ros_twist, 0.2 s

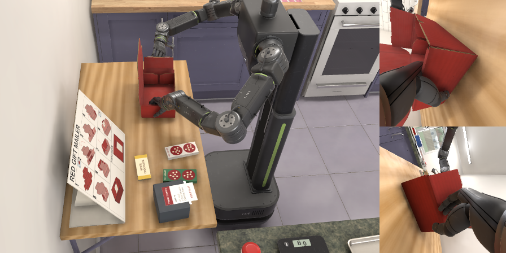R 492 -181 74, 46 58 -67, -23 81 54, 27, tips 13 20 104, 18 59 105, 3 58 105, -11 59 102, -23 61 92. L 512 108 21, 51 5 -86, -2 100 5, 4, tips 12 -33 102, 18 -49 103, 3 -50 103, -10 -51 102, -23 -52 92. Base. Camera 564 1305 1200, -12 -68 -72, -99 12 5

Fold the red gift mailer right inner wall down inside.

right_twist: {linear: {x: 0.006, y: 0.097, z: 0.053}, angular: {x: 0.00, y: 0.00, z: 0.00}}
right_gripper: {position: 0.026}
right_thumb: {thumb_x: 0.000, thumb_y: 0.000, thumb_z: 0.000}
right_index: {index_x: 0.000, index_y: 0.000, index_z: 0.000}
right_middle: {middle_x: 0.000, middle_y: 0.000, middle_z: 0.000}
right_ring: {ring_x: 0.000, ring_y: 0.000, ring_z: 0.000}
right_little: {little_x: 0.000, little_y: 0.000, little_z: 0.000}
left_twist: {linear: {x: 0.000, y: 0.002, z: 0.000}, angular: {x: 0.00, y: 0.00, z: 0.00}}
left_gripper: {position: 0.000}
left_thumb: {thumb_x: 0.000, thumb_y: 0.000, thumb_z: 0.000}
left_index: {index_x: 0.000, index_y: 0.000, index_z: 0.000}
left_middle: {middle_x: 0.000, middle_y: 0.000, middle_z: 0.000}
left_ring: {ring_x: 0.000, ring_y: 0.000, ring_z: 0.000}
left_little: {little_x: 0.000, little_y: 0.000, little_z: 0.000}
cmd_vel: {linear: {x: 0.000, y: 0.000}, angular: {z: 0.00}}
